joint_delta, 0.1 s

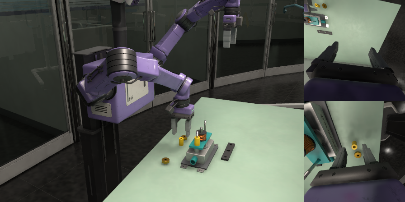R joints 127 27 59 123 -46 -75 10, 370 -58 61, 0 0 -100, -100 -4 0, 48. L joints 153 35 54 76 9 -139 86, 475 242 393, 0 0 -100, 0 100 0, 94. Torso joints 684. Base. Camera 793 -1079 609, -45 82 -35, 88 47 -3

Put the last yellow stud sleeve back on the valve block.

R495498497501491506501500 B500500500
